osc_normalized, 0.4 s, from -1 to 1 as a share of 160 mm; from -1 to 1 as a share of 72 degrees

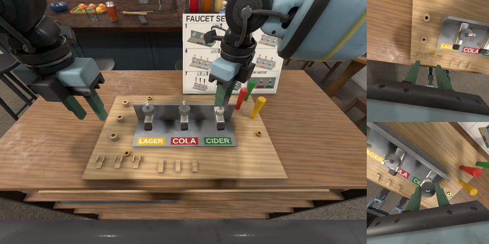R 496 -112 160, 0 0 -100, 74 -68 0, 34. L 407 208 192, 0 -1 -100, -7 -100 1, 40. Base. Head 0 51. Camera 185 0 437, 63 0 -78, 0 -100 0

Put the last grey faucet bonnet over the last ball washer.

[0.000, -0.005, -0.059, 0.000, 0.000, 0.000, 1.00, 0.000, 0.000, 0.000, 0.000, 0.000, 0.000, 0.27, 0.000, 0.000, 0.000, 0.000, 0.000]
